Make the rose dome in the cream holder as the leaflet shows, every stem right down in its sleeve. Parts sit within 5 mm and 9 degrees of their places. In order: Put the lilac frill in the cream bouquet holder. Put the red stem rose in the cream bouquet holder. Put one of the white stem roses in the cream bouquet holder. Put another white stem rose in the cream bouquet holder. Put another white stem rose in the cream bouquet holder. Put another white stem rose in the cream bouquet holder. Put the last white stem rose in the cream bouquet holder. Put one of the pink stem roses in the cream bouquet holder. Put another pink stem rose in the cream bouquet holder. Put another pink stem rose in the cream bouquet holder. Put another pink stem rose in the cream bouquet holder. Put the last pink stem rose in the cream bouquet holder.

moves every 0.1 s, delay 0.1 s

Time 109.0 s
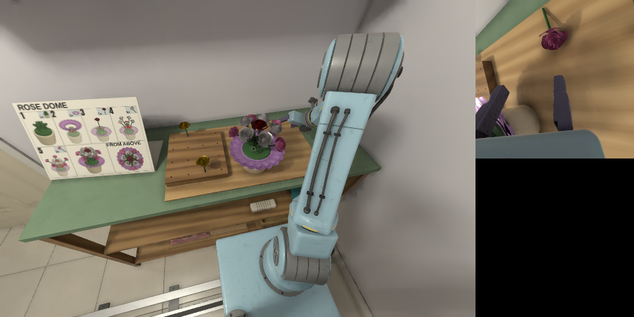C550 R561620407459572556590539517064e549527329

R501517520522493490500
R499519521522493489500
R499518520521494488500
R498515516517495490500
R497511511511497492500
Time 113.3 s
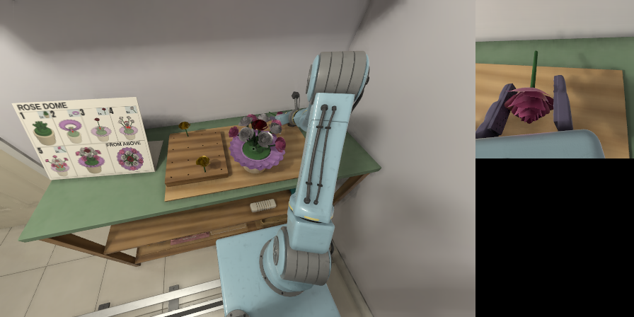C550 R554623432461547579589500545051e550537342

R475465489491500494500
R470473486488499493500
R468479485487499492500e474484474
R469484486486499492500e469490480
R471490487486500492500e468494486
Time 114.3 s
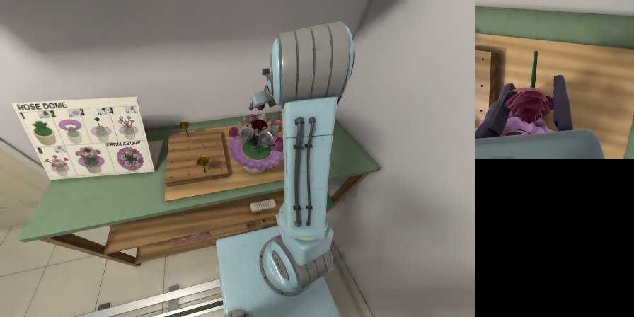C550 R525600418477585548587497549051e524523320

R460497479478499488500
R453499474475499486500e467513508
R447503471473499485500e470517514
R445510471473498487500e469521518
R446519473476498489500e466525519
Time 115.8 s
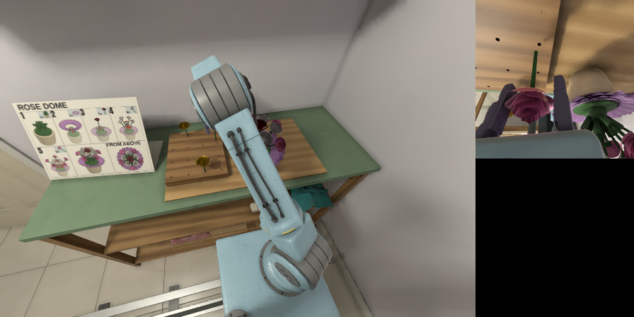C550 R482614395512597481584500554051e493540329

R503507500
R501509500
R500509500
R500508500
R500508500
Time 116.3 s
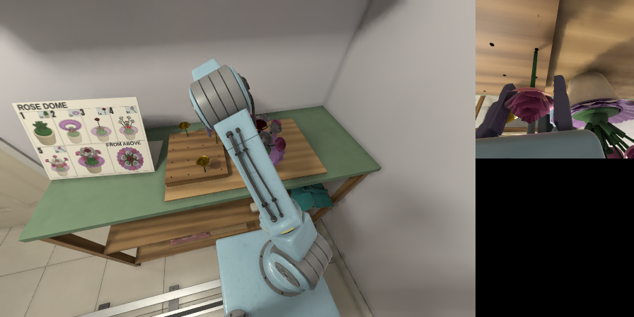C550 R483618395512597481584500554051e493541330

R500510500
R500518500
R499525500
R499527500
hold
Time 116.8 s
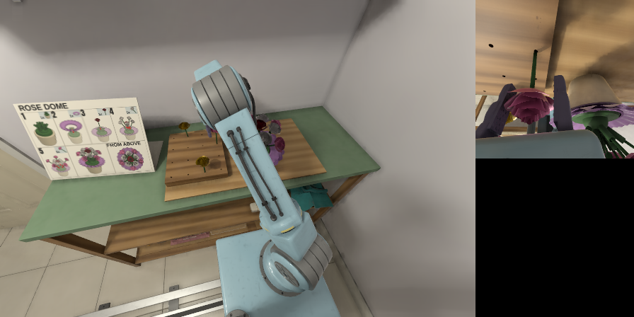C549 R483620396509598480584503554053e493542332

hold
R499519498501500496490
R498518498501500496490
R498517498501500497490
R498513499
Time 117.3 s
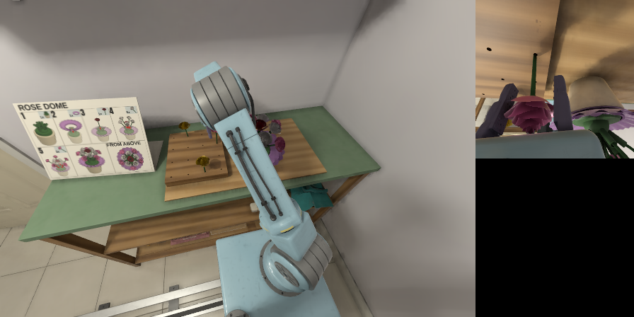C550 R483621396510597480584502554050e492542332

R498508499
R499501499
R499495499
R499494499
hold
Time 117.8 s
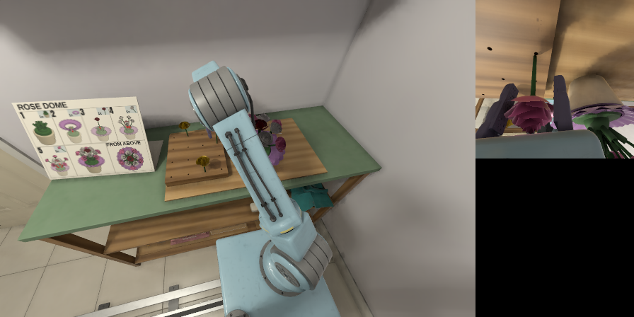C550 R483620395512597481584500554050e492542330

hold
R500500500
hold
R500500501502500499500
R500499501503500497500
R500500500
hold
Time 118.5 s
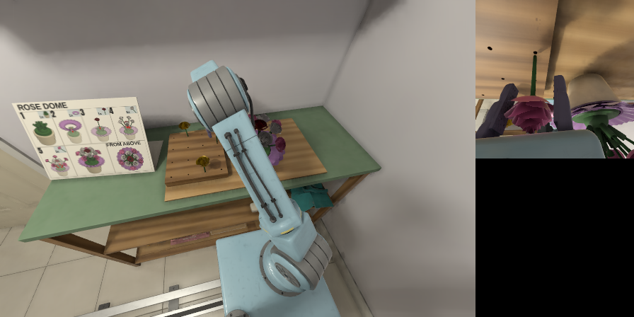C550 R483619396514598483584497554050e491541329

R500503501
R500505500
R500507500
R500507500
R500509500
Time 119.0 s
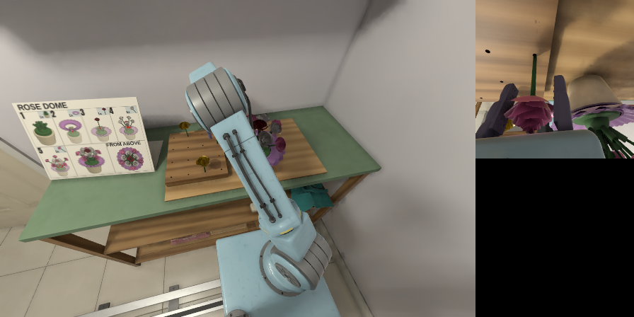C550 R483621396515597483584496554050e491542329

R500510500
R500511500
R500510500
R500506500
hold
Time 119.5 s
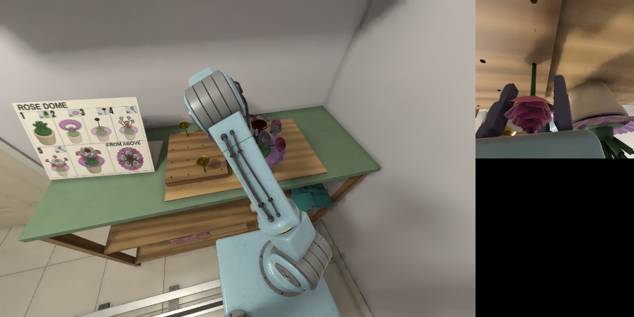C550 R483626396515597483584496554050e490544331

hold
R500500500500500500510
hold
hold
hold
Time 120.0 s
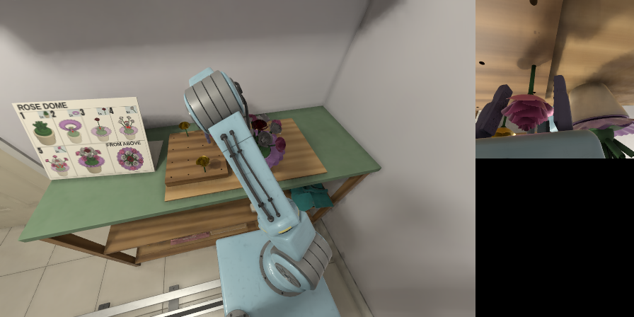C550 R483626396515598483584496554059e489544331

R500499500
R500494502
R500486504
R499480505
R497476504500500501500
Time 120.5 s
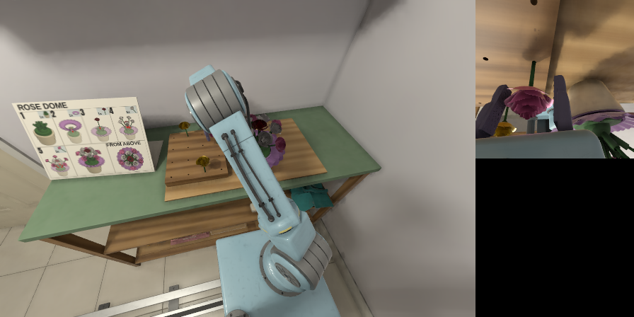C550 R483622397515598483584496554060e490543331

R496475505500496503500
R496475506501490507500
R497477506502479515500
R498479506503470523500
R502483505507465526500
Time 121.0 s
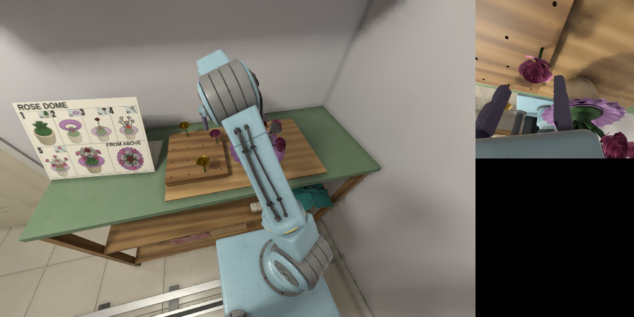C550 R481609400502599487569508572060e497538330

R504489502510464527500
R501499500513464526500
R496511500515466524500
R493516499514474518500
R494514499510483512500
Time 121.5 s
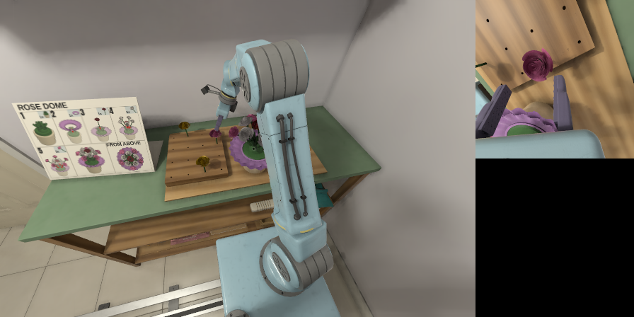C550 R481608400465593495511510599060e516530329

R495508499506491506500
hold
hold
R500501500
hold
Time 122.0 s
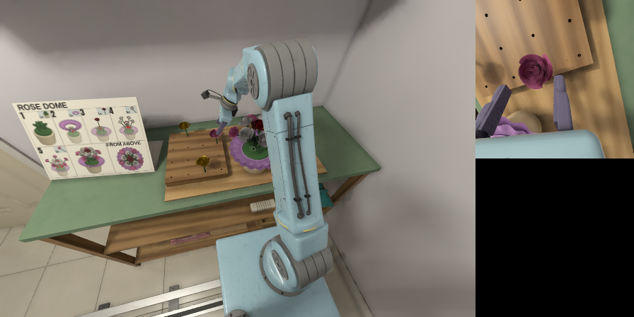C550 R479612400455589498494500600060e519530330

R495508500
R490518499499500500500
R487525499
R487527498
R490521498
